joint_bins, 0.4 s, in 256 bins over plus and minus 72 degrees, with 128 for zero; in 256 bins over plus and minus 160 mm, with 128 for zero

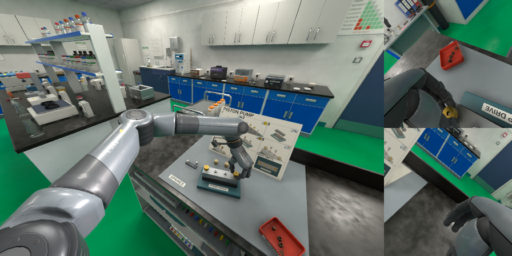R joints 36 125 -45 112 -77 41 -154, 489 -415 223, 0 1 -100, 97 -22 0, 56, tips 17 11 124, 27 83 125, 6 83 124, -16 83 121. L joints 88 43 -83 83 124 -66 -66, 568 8 108, 6 9 -99, 42 90 11, 15, tips 17 -30 123, 25 -61 125, 6 -61 124, -14 -42 57. Torso joints 607. Base. Camera 133 36 584, 78 34 -52, 40 -92 0

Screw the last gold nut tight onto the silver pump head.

128 128 128 128 128 128 128 148 128 128 128 128 128 128 128 128 128 128 128 128 130 102 133 96 124 79 51 0 128 128 128 128 128 128 128 128 128 128 128 128 128 128 128 128
